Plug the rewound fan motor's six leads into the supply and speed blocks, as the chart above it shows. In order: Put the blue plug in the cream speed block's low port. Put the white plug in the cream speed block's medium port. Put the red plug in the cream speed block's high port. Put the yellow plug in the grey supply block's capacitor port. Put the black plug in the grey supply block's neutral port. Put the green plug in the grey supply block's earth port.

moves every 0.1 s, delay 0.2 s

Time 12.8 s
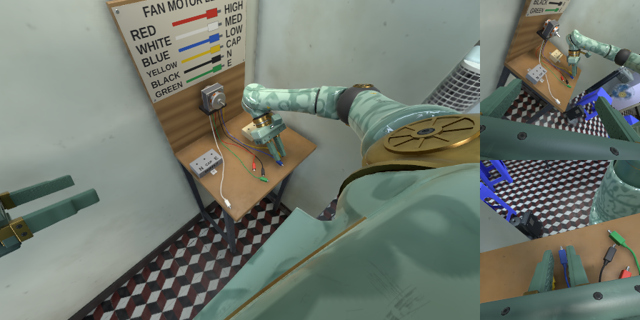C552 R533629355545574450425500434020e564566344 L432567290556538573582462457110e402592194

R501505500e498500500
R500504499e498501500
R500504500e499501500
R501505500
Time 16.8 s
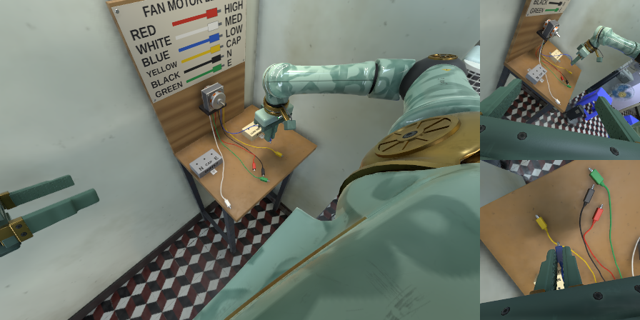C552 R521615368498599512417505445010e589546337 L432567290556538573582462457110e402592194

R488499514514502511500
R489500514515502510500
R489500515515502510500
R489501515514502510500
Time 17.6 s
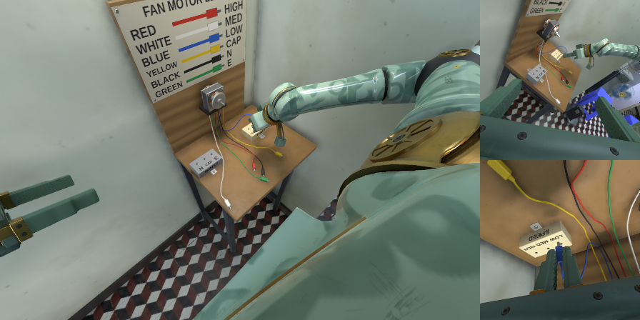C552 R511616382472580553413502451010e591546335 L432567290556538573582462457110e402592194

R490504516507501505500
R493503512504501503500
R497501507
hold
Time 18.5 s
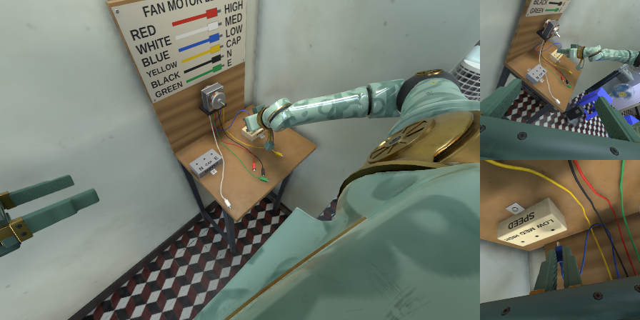C552 R505618390465567565412500453010e588554336 L432567290556538573582462457110e402592194

R502508502501500499500
R501509501
R501508501
R501506500
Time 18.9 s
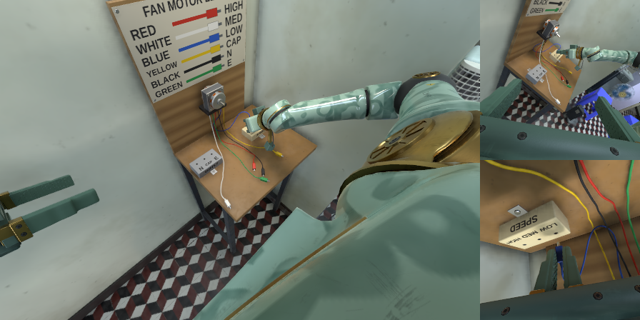C552 R506621391466567566412501453010e587556335 L432567290556538573582462457110e402592194

R500504499
R500504499499500499500
R500505499
R500506500
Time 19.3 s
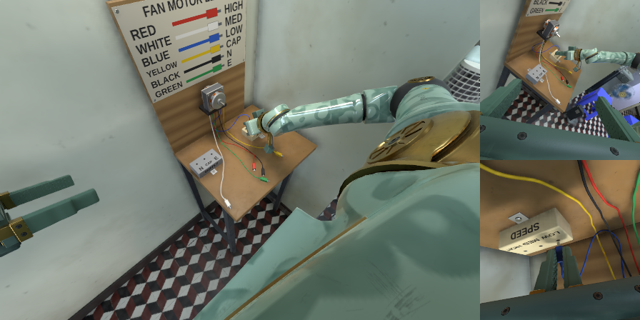C552 R506624391466567566412502453010e587557335 L432567290556538573582462457110e402592194

R501508499498500500500
R501511498497500499500
R501512497497500498500
R502513496497500498500
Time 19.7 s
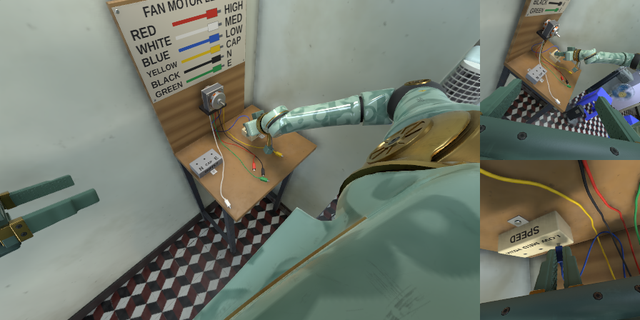C552 R506625392466568565412501453010e586559335 L432567290556538573582462457110e402592194

R502515496496500498500
R502517496495500498500
R502518496
R502514496495499498500
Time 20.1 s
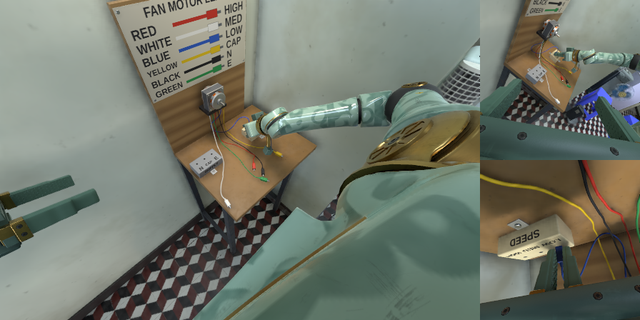C552 R506626393467567566412502453010e586560336 L432567291556538573582462457110e402592195

R502510497496499499500
R501505498498500499500
R501500498499500499500
R501498499499500500500
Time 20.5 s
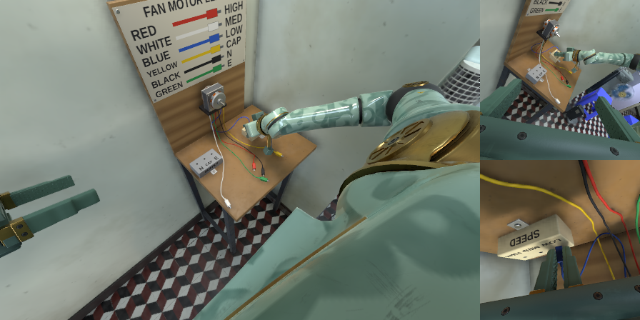C552 R506626392466567566412502453010e586559335 L432567290556538573582462457110e402592194

R501497499
R501496499500500500500
hold
hold
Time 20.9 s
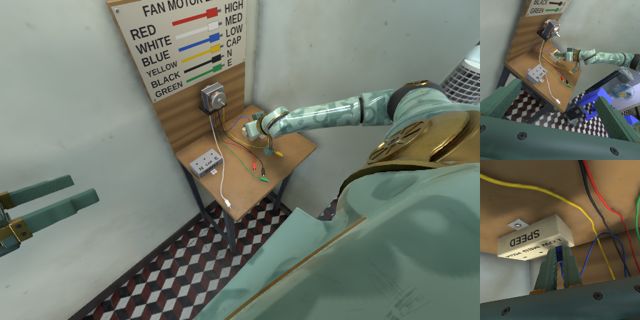C552 R506626392466568565412501453010e587559335 L432567290556538573582462457110e402592194

R501500499
R501502499
hold
R501500499500500500510
R501500499499500500509
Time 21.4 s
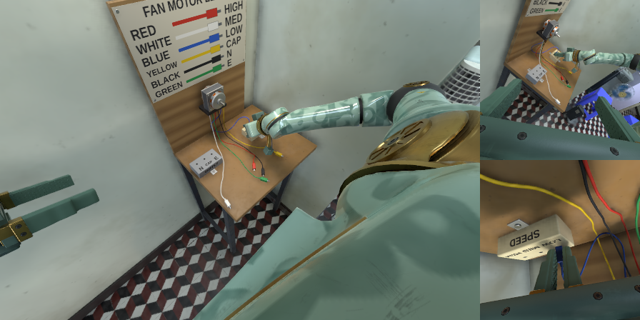C552 R506626392466567566412501453010e586559335 L432567290556538573582462457110e402592194

hold
hold
R501499499
R502495494
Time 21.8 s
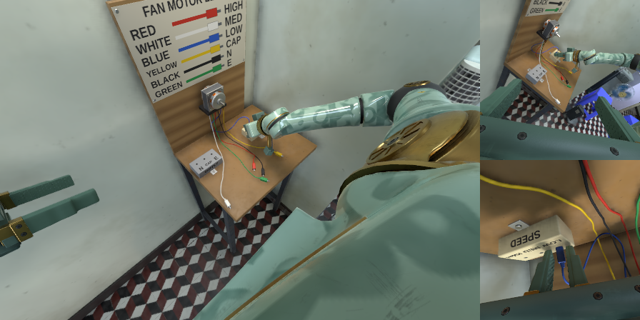C552 R506626392466567566412501453019e587559335 L432567290556538573582462457110e402592194

R504492486499500499500
R504491476495500497500
R502491469490500494500
R499492468487500492500
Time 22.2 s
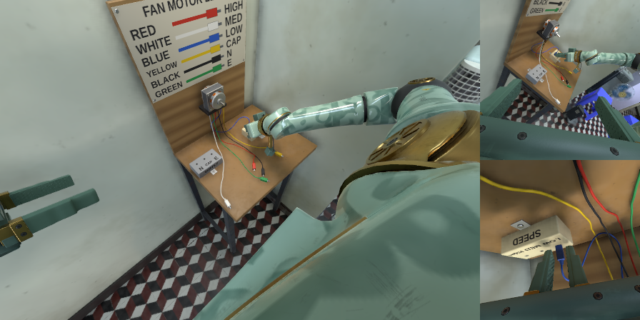C552 R507624387467569564412501453019e589555335 L432567290556538573582462457110e402592194

R497494469485500491500
R495494468483500491500
R493494467483499491510
R492495466483499491500
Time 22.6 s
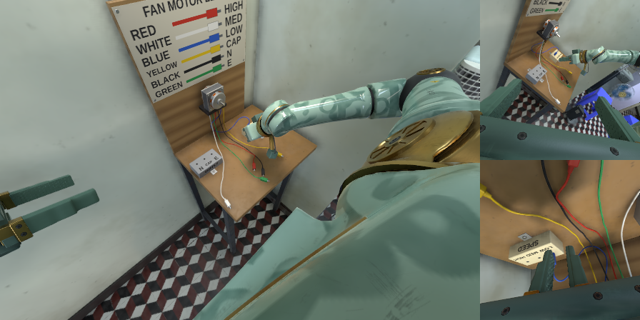C552 R507621373476584549412502453019e587553336 L432567290556538573582462457110e402592194

R491496465483500491500
R490496465484500490500
R489497465484499490500
R489497465483499491500
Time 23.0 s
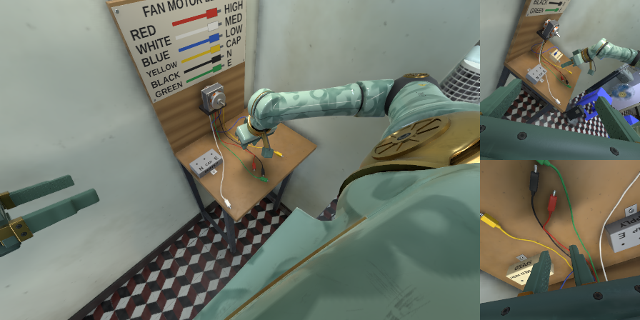C552 R504619358488596526412502452029e580559339 L432567290556538573582462457110e402592194

R489498465483500491500
R488498466483500490500
R488499468483500490500
R488500469484500491500
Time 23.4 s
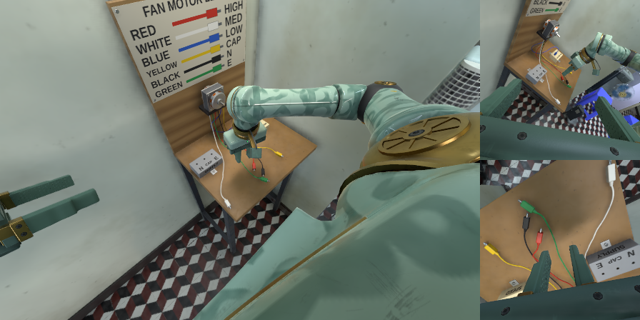C552 R499618343502600501413502451029e567564343 L432567290556538573582462457110e402592194

R489501470484500491500
R490502472484500491500
R491503475484500491500
R492504478484500491500
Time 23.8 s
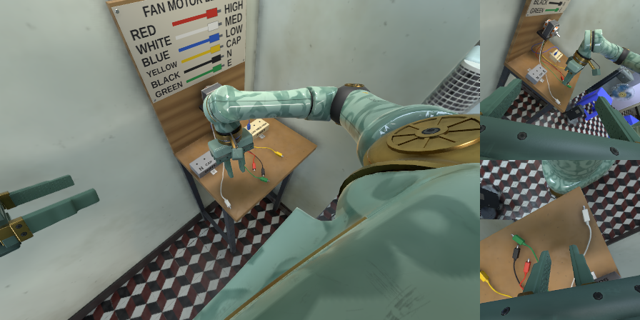C552 R494618329516596476413503451029e555567345 L432567290556538573582462457110e402592194

R492505480484500491500
R493507483484500492500
R495508486486500493500
R497509490491500495500
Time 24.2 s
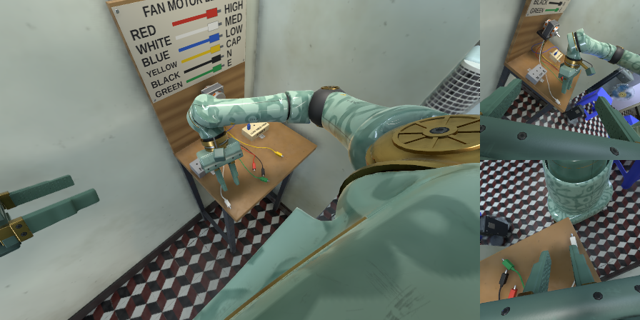C552 R490621320529584454413502450029e544569345 L432567290556538573582462457110e402592194

R498509494495500497500
R499506497
hold
R501500500
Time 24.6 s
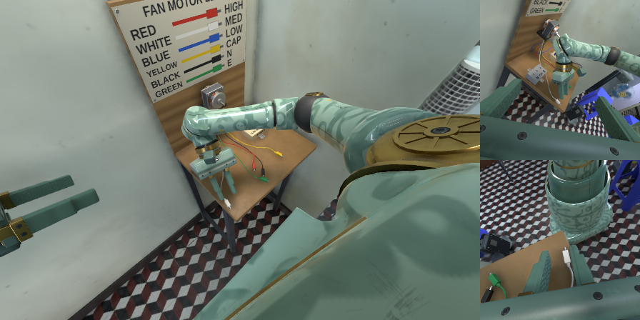C552 R488625316534575443413502450029e540572344 L432567290556538573582462457110e402592194

hold
R500500500500500500493
R500502499
R500505499500499500500
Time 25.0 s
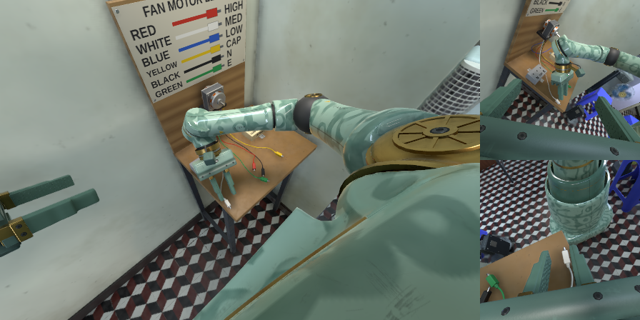C552 R488625316534575443413502450022e540572344 L432567290556538573582462457110e402592194

R499510499499498501500
R499514498499498501500e497512493
R499516498
R500516499500499500500
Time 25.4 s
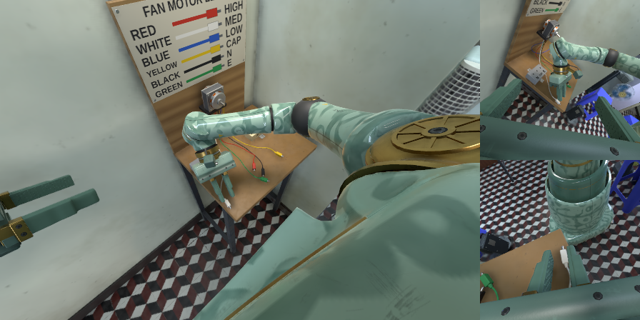C552 R488629315535575443415501448022e539575342 L432567290556538573582462457110e402592194

R500511499
R500506499
R500503500
hold
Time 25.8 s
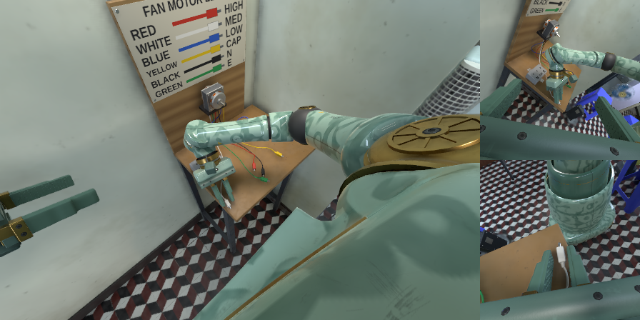C552 R488635315536574443415501447022e538578340 L432567290556538573582462457110e402592194

hold
R500499500500500501478
hold
hold
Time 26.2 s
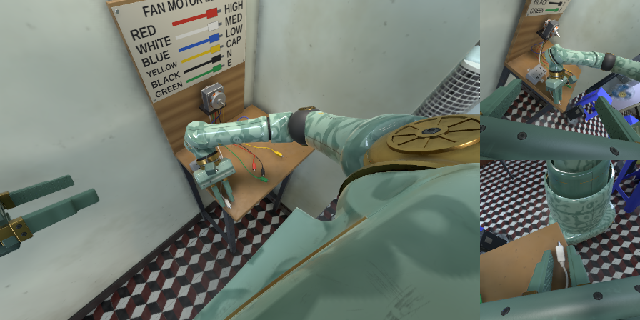C552 R488635315535575444415500447010e538578340 L432567290556538573582462457110e402592194

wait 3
R501494500
R502487502501500500500
R505481508505500502500
R507477513509501505500
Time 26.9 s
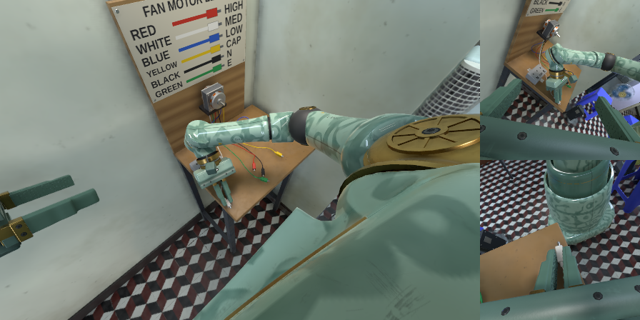C552 R488633315535575444415500447010e539577341 L432567290556538573582462457110e402592194

R509479517512501507500
R510483519514500508500e525489504
R511487521514500508500
R512489524515501508500
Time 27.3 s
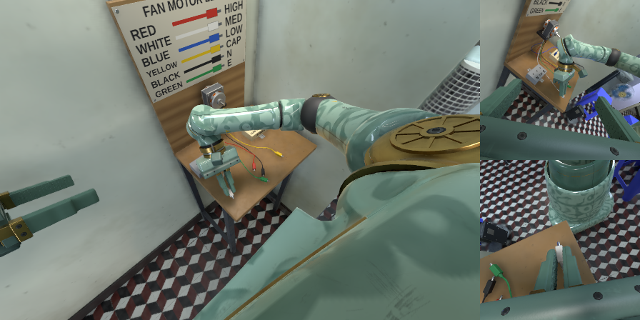C552 R491624322528585456415501448010e549570344 L432567290556538573582462457110e402592194

R512490526515501508500
R513491528515500509500
R514492529515501509500
R515493530515501508500
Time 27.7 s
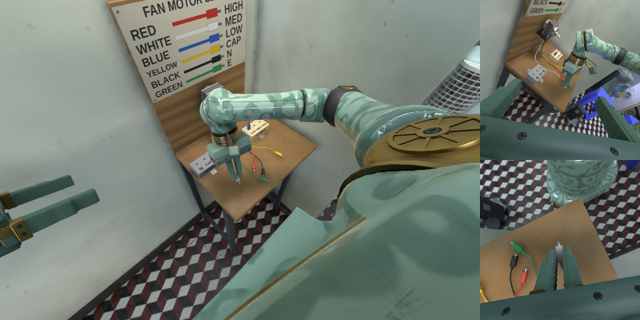C552 R496619333516596477414502449010e561565345 L432567290556538573582462457110e402592194

R514494532515501508500
R514495533515501509500
R514496534515500509500
R514497534515500508500
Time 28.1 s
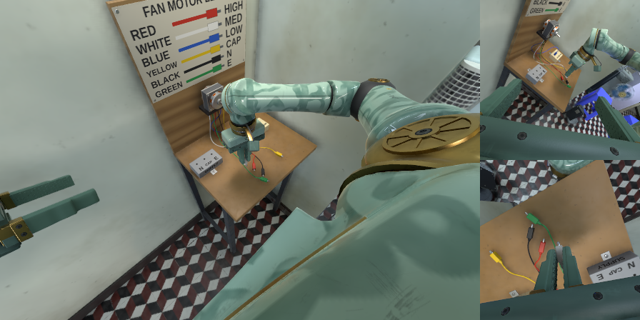C552 R503616347503600500413502451010e574560342 L432567290556538573582462457110e402592194

R513498534515501508500
R512498534516501509500
R512499534516501509500
R511500533515501509500
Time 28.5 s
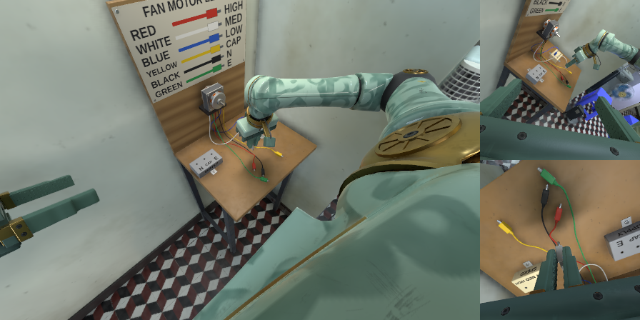C552 R508615363490597523413502451010e585552338 L432567290556538573582462457110e402592194

R509501532515501509500
R507501531515501509500
R506502531516501509500
R505503529515501509500
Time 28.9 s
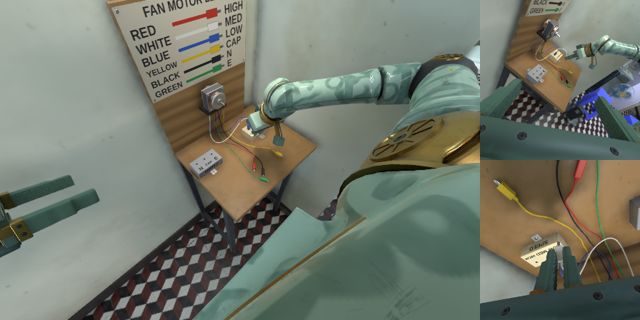C552 R512615378478587545412502453010e591545335 L432567290556538573582462457110e402592194

R502505528514501508500
R499505527512501507500
R497505522508501505500
R496504515
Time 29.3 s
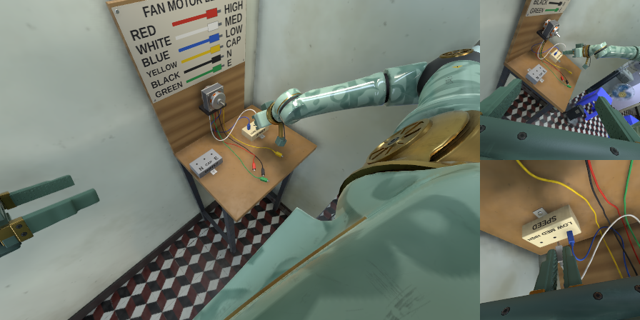C552 R513617391468571562412502453010e592546335 L432567290556538573582462457110e402592194

R498502507501501501500
hold
hold
hold
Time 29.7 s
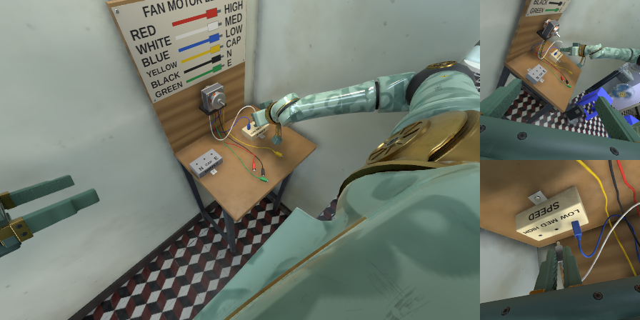C552 R512618396466567566411501454010e590550335 L432567290556538573582462457110e402592194

R499503501
R499507502501500500500
R499510501
R499511500
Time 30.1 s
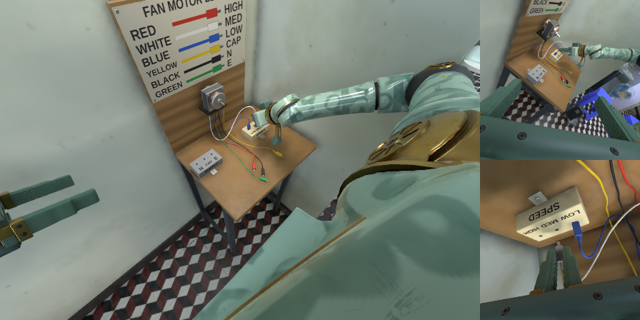C552 R512619397466567567411501454010e590551335 L432567290556538573582462457110e402592194

R500508500
R500505500
R500504499
R500504499
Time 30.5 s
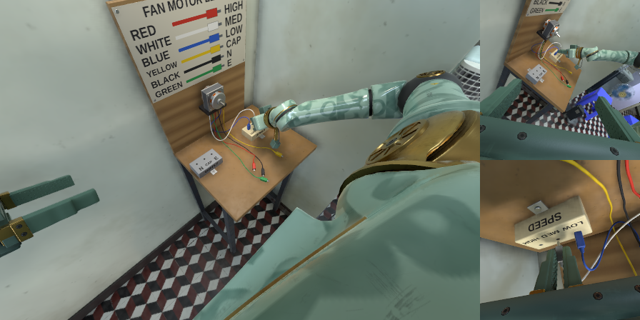C552 R512623397466566567411501454010e589554335 L432567290556538573582462457110e402592194

R500506499499500500500
R500508499498500499500
R501511498497500498500
R501512497
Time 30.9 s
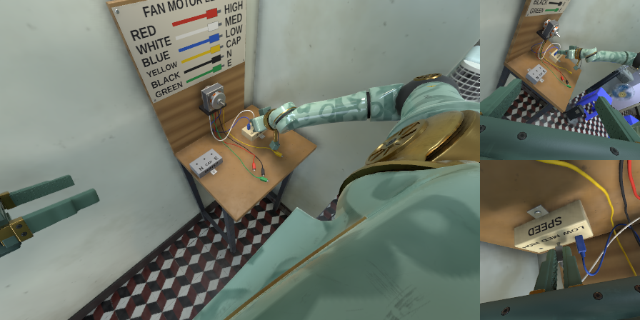C552 R512625397466566567411501454010e588556335 L432567290556538573582462457110e402592194

R501513497497500499500
R501516497495500498500
R501518497
R502519497
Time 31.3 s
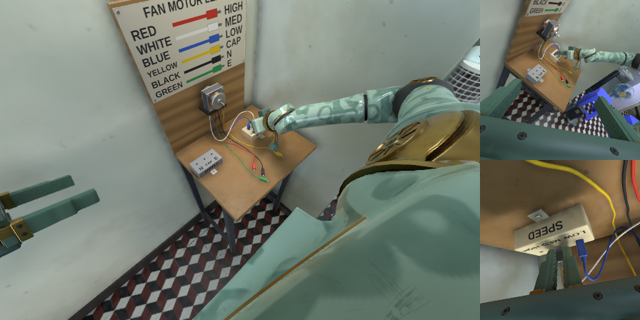C552 R512626398467566567411502454010e588557336 L432567291556538573582462457110e402592195

R501515497496500499500
R501510498497500499500
R501505498497500500500
R501501499498500500500
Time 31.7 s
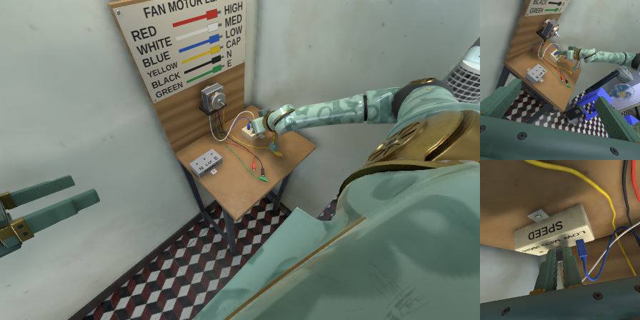C552 R512626398467566568411502454010e588557335 L432567291556538573582462457110e402592195

R500499499499500500500
R500497499500500500500
hold
hold
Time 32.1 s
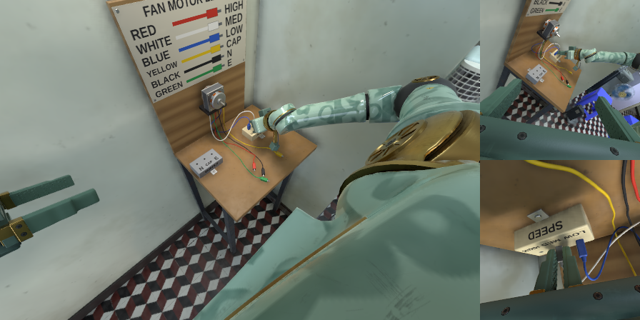C552 R512625397467566567411502454010e589556334 L432567290556538573582462457110e402592194

R500500499
R500503499
R501502499
R501501499500500500510
R501500499499500500509
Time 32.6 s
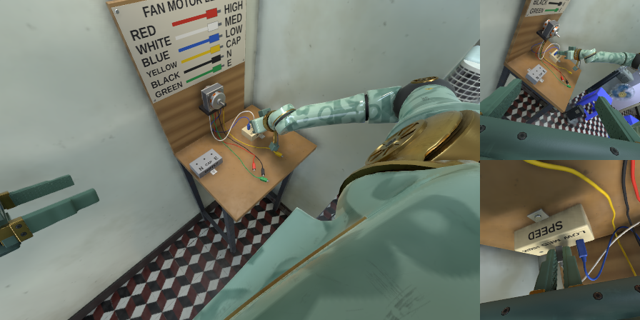C552 R512626398466565568411502454010e588557335 L432567290556538573582462457110e402592194

hold
R500499500
R500499499
R502496495
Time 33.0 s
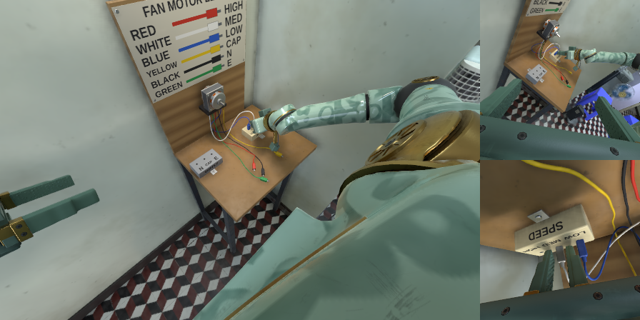C552 R512626397466566567411501454019e589556334 L432567290556538573582462457110e402592194

R505493489499500500500
R507491482495501499500
R507491477490502497500
R505493477486503496500
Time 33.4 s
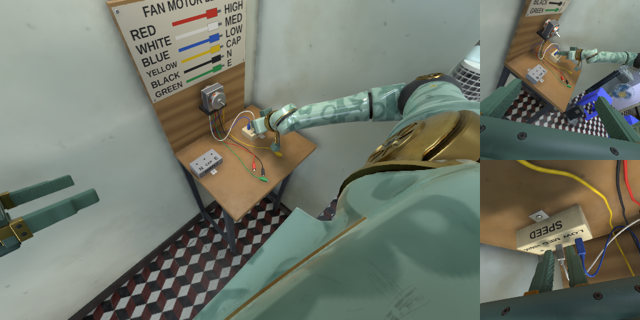C552 R513624394467567566411501454019e591551334 L432567290556538573582462457110e402592194

R503495480484504495500
R501495481483504495500
R500495481482503495506
R500495481482503495500
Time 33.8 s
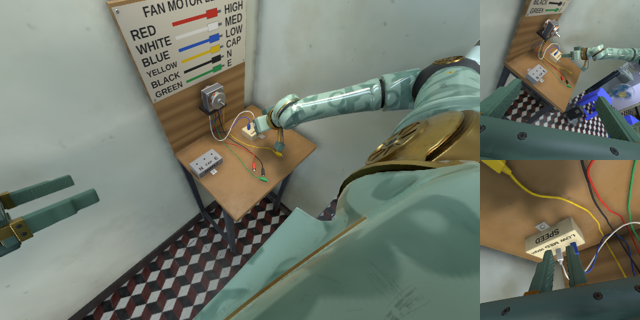C552 R515621384474581552409497460019e591546335 L432567290556538573582462457110e402592194

R499495481483504496500
R498496481483504496500
R498497481483504495500
R498497482483503495500
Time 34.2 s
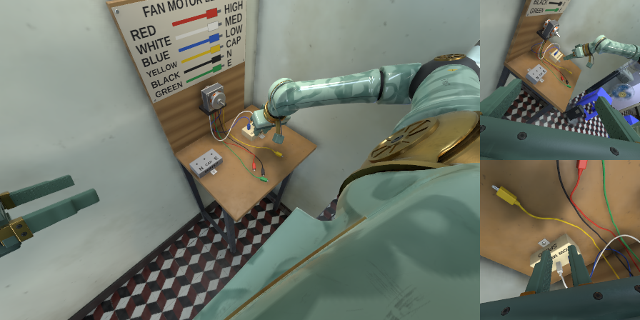C552 R515619376483594530406493466025e589548336 L432567290556538573582462457110e402592194

R497497482483503495500
R497497482483504495500
R497498483483504495500
R497499484483503496500
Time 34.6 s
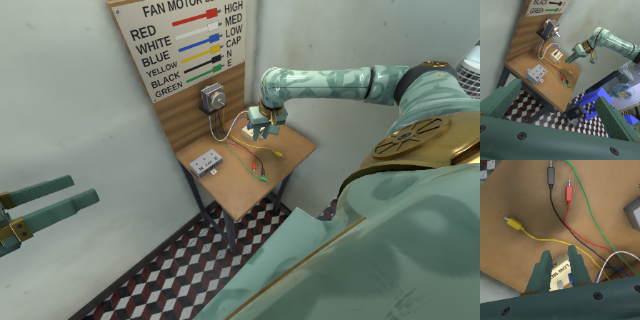C552 R514618368491599505404493473025e584553339 L432567290556538573582462457110e402592194

R497500484483503496500
R497501485483504495500
R497502486484504495500
R497502487484504495500
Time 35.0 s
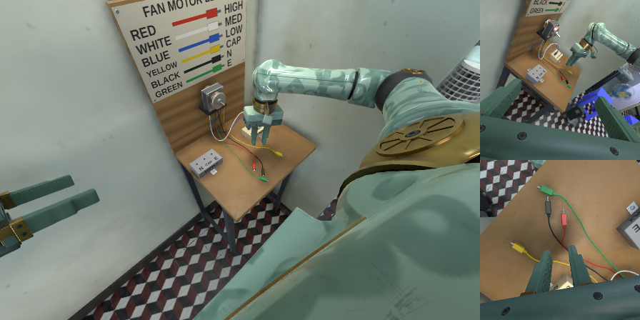C552 R513617360497598480402493481025e578557341 L432567290556538573582462457110e402592194

R498503488483504495500
R498504490483503495500
R498505491484503496500
R498506492485504496500
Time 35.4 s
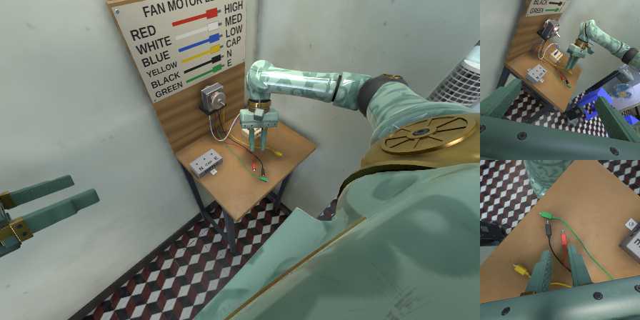C552 R511619355502589455401496488025e570561343 L432567290556538573582462457110e402592194

R498508494487503496500
R499509496491502497500
R500509497495501499500
hold
